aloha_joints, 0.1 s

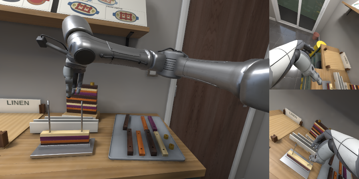R joints 84 45 -67 109 57 -99 107, 699 -89 248, 6 10 -99, 88 -47 1, 31, tips 15 27 134, 25 74 136, 7 74 136, -12 75 132. L joints 93 82 -59 125 -108 88 -22, 575 231 370, 64 -49 -59, -36 -87 34, 104, tips 9 10 133, 25 -112 135, 7 -113 135, -11 -113 131. Torso joints 716. Base. Camera 195 89 386, 66 -72 -21, -72 -69 9
[1.623, 1.436, -1.037, 2.179, -1.882, 1.533, -0.392, 1.00, 0.009, 0.010, 0.133, 0.025, -0.112, 0.135, 0.007, -0.113, 0.135, -0.011, -0.113, 0.131, 1.474, 0.785, -1.175, 1.894, 0.990, -1.722, 1.863, 0.30, 0.015, 0.027, 0.134, 0.025, 0.074, 0.136, 0.007, 0.074, 0.136, -0.012, 0.075, 0.132, 0.716, 0.000, 0.000, 0.000]

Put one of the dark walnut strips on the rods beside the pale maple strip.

[1.622, 1.437, -1.037, 2.180, -1.883, 1.532, -0.392, 1.00, 0.009, 0.010, 0.133, 0.025, -0.112, 0.135, 0.007, -0.113, 0.135, -0.011, -0.113, 0.131, 1.402, 0.943, -1.120, 2.050, 1.012, -1.619, 1.718, 0.30, 0.015, 0.027, 0.134, 0.025, 0.074, 0.136, 0.007, 0.074, 0.135, -0.011, 0.075, 0.132, 0.716, 0.000, 0.000, 0.000]
